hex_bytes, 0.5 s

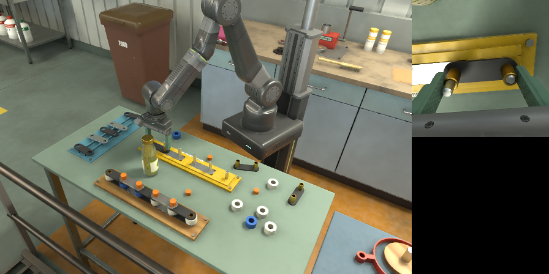R -166 782 984, 0 100 0, -85 0 53, 86. Base. Camera 1689, 2 61 80, 100 -3 0

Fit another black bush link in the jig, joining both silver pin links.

7FD8017F2800800800149800800800
